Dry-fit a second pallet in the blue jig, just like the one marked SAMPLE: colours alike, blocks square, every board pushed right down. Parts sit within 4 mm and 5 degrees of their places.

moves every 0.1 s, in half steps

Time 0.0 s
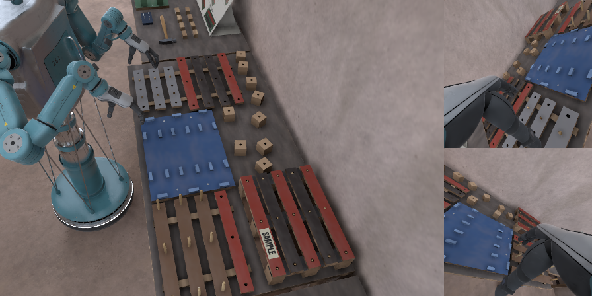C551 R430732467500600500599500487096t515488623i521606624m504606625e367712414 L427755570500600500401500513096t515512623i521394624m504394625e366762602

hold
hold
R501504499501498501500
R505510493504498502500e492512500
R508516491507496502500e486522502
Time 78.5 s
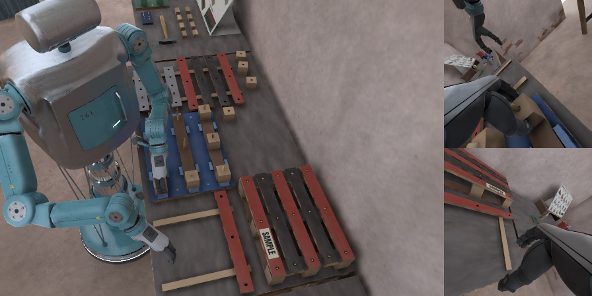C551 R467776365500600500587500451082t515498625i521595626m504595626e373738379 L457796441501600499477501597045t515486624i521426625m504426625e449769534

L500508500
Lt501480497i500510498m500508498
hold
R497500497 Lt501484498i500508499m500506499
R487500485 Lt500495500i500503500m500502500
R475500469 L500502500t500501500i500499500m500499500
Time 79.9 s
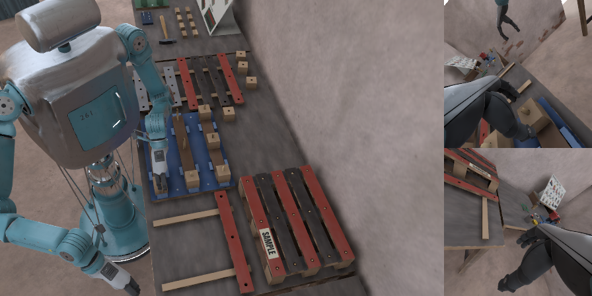C551 R443776338500600500587500452082t515498625i521595626m504595626e352733371 L458788441500600499477501597069t515496625i521412626m504412626e452768531

R455500446 L580462509
R470500463 L597472510
R484500482 L604480512
L605484513
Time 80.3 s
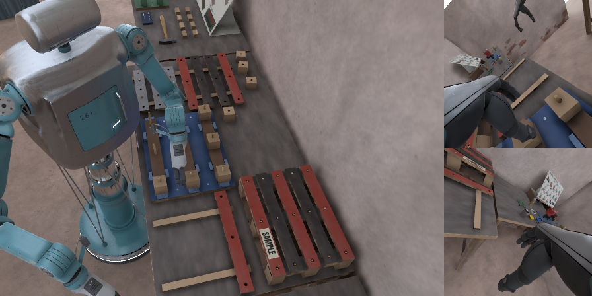C551 R434776327500600500587500451082t515498625i521595626m504595626e348731370 L478780443500600499477501597071t515496624i521411625m504411626e464764531

R500500500 L607488512
L607490512
L607492512
L607492512
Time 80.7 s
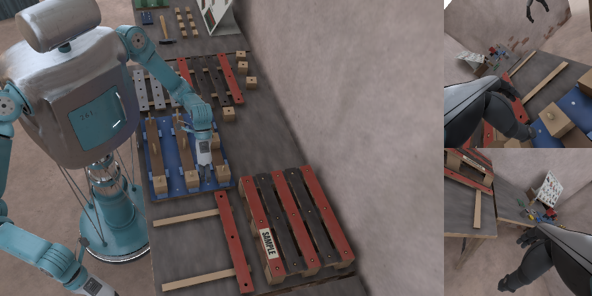C551 R434776327500600500587500451082t515498625i521595626m504595626e348731370 L498778445500600499477501597071t515496624i521411625m504411626e474757531

L604492512500500500500
L597492513
L577494509
L553496506
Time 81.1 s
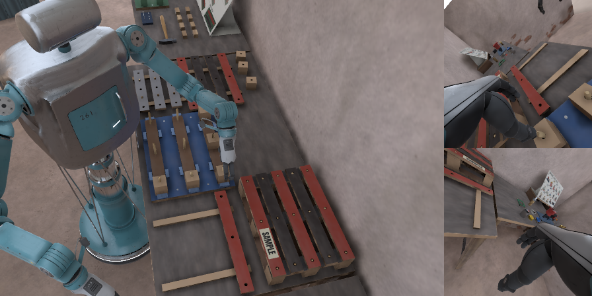C551 R434776327500600500587500451082t515498625i521595626m504595626e349731370 L519776448500600500477500597071t515496624i521411625m504411626e481751529

L527498503
hold
hold
hold
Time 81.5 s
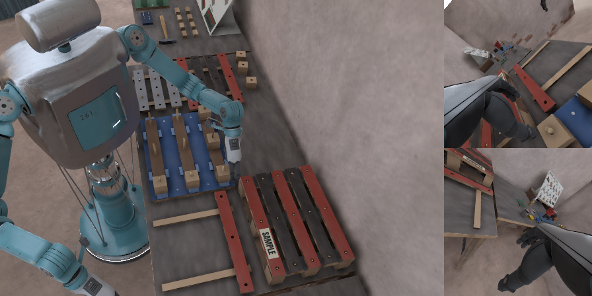C551 R434776327500600500587500451082t515498625i521595626m504595626e349731370 L524776448500600500477500597071t515496624i521411625m504411626e483750528

B498502501
B491507503
B482514506
B473521510
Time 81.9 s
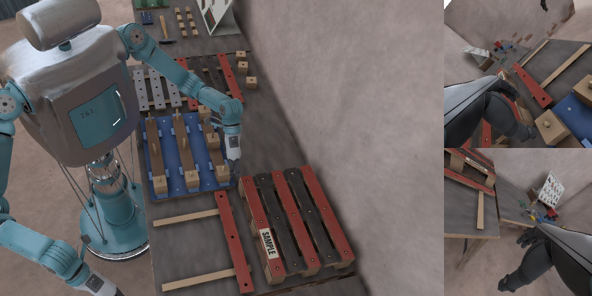C551 R435777332500600500588500452082t515498625i521595626m504595626e349731375 L524776453500600500476500597071t515496624i521411625m504411626e481750534

B465527513
B459533515
B454537517
B450539518
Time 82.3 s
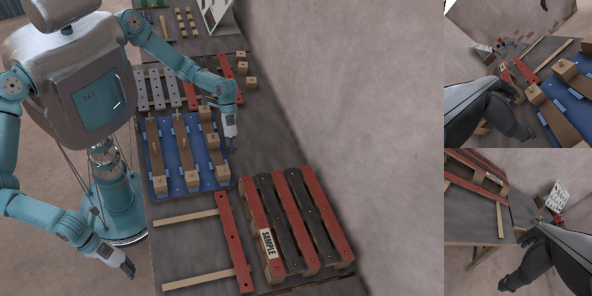C551 R437776352500600500590500456082t515498625i521595626m504595626e349731395 L521776477500600500472500596071t515496624i521411625m504411626e475750560

B448540518
B449540518
B451538518
B455535516
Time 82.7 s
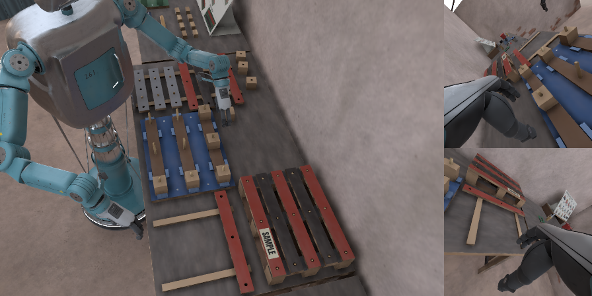C551 R439776387500600500592500461082t515498625i521595626m504595626e349731421 L515776517500600499466501594071t515496624i521411625m504411626e465750592

B461531514
B468526512
B475519509
B484512506
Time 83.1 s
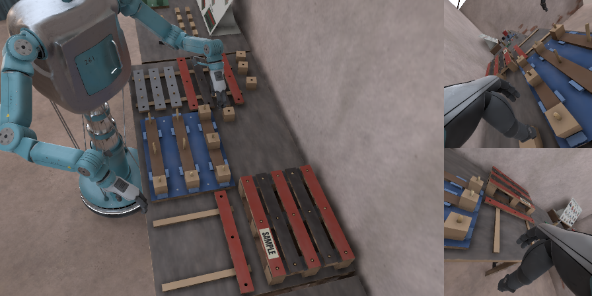C551 R439776408500600500594500465082t515498625i521595626m504595626e347731438 L510776541500600499463501593071t515496624i521411625m504411626e457750614

B493505503
hold
hold
hold
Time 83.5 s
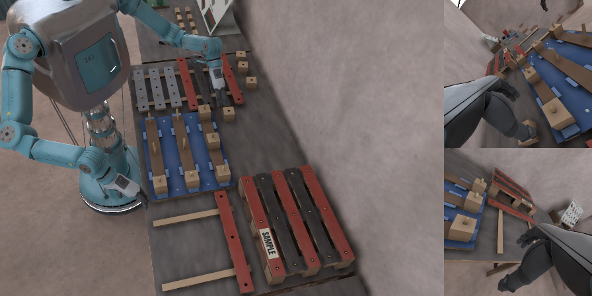C551 R439776410500600500594500465082t515498625i521595626m504595626e347731440 L509776543500600500462501593071t515496624i521411625m504411626e456750616

hold
hold
hold
hold
